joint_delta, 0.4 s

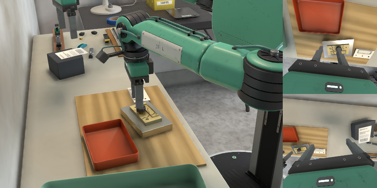R joints 112 45 -98 88 -75 98 -137, 631 -288 247, 0 0 -100, 0 -100 0, 110. L joints 91 23 -86 101 92 -94 -119, 550 33 120, 0 0 -100, -28 -96 0, 48. Torso joints 515. Camera 940 818 604, -40 -78 -47, -88 47 -3

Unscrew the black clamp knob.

R502499501498502503499500 L494476496520495504189500 T496
